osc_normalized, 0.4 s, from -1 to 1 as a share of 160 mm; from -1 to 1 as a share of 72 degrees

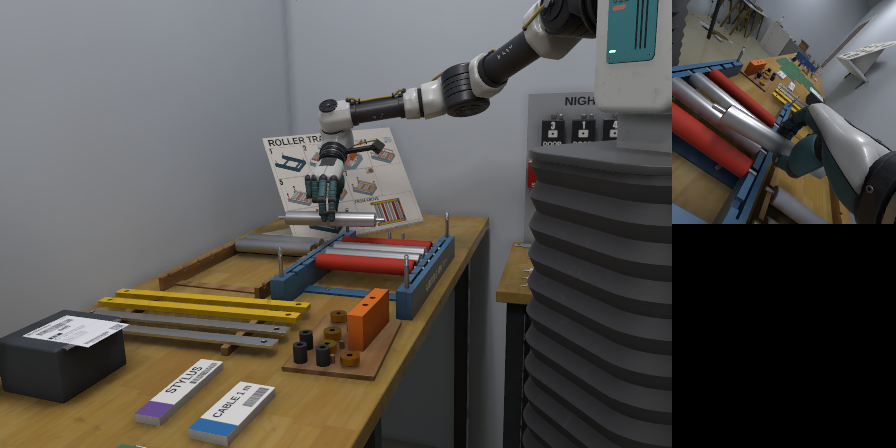R 356 -534 113, 15 25 -96, 48 83 29, 26, tips 15 27 124, 23 68 126, 6 68 125, -10 43 56, -22 42 51. Base. Camera 695 664 380, -27 -94 -22, -96 29 -4

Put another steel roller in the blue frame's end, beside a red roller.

[-0.024, 0.020, 0.016, -0.002, -0.002, -0.001, 0.78, -0.001, -0.006, 0.006, 0.000, 0.000, 0.000, 0.000, 0.000, 0.000, 0.000, 0.000, 0.000, 0.000, 0.000, 0.000, -0.362, 0.321, -0.103]
